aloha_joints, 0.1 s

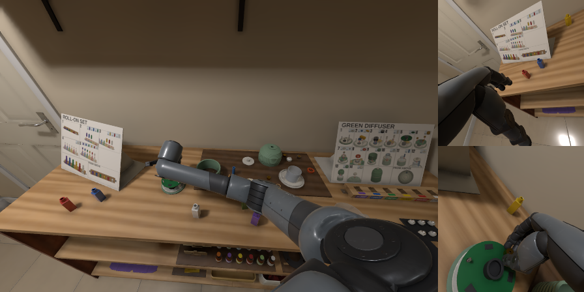R joints 46 20 -47 78 16 -76 60, 684 -53 61, -1 0 -100, 99 -13 -1, 9, tips 16 32 123, 24 58 124, 6 58 124, -14 43 56. L joints -6 57 37 135 67 -99 20, 427 428 292, -1 1 -100, -100 0 1, 96, tips 17 13 122, 29 -106 123, 6 -107 125, -18 -107 121. Torso joints 704. Base. Head -25 38. Camera 128 -37 611, 71 -33 -62, -43 -90 0
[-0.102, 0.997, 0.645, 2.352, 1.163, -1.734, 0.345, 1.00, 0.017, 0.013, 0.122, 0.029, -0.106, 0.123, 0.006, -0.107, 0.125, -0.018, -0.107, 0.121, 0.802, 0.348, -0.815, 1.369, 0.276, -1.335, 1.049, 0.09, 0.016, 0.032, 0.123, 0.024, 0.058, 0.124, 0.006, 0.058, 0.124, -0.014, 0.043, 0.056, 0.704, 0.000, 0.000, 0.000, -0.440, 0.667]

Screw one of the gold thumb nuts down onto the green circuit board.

[-0.105, 0.995, 0.641, 2.352, 1.159, -1.729, 0.344, 1.00, 0.017, 0.013, 0.122, 0.029, -0.106, 0.123, 0.006, -0.107, 0.125, -0.018, -0.107, 0.121, 0.870, 0.209, -0.827, 1.189, 0.141, -1.552, 1.435, 0.00, 0.017, 0.044, 0.120, 0.024, 0.053, 0.122, 0.006, 0.051, 0.121, -0.013, 0.043, 0.057, 0.706, 0.000, 0.000, 0.000, -0.438, 0.667]
